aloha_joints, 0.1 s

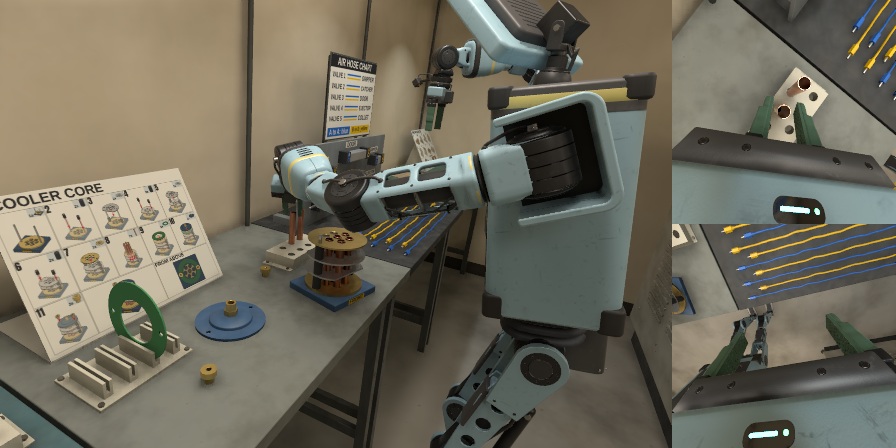R joints 4 128 21 114 129 -85 31, 339 -369 406, 0 0 -100, 0 -100 0, 110. L joints 75 6 -53 55 64 -73 -30, 626 8 137, 21 -45 -87, -91 -41 0, 30. Torso joints 508. Base. Camera 26 965 493, 41 -86 -32, -89 -45 9
[1.306, 0.111, -0.930, 0.953, 1.125, -1.281, -0.525, 0.27, 0.065, 2.232, 0.365, 1.982, 2.255, -1.491, 0.547, 1.00, 0.508, 0.000, 0.000, 0.000]

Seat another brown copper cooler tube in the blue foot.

[1.309, 0.107, -0.932, 0.949, 1.121, -1.287, -0.513, 0.08, 0.065, 2.232, 0.365, 1.982, 2.255, -1.491, 0.547, 1.00, 0.508, 0.000, 0.000, 0.000]
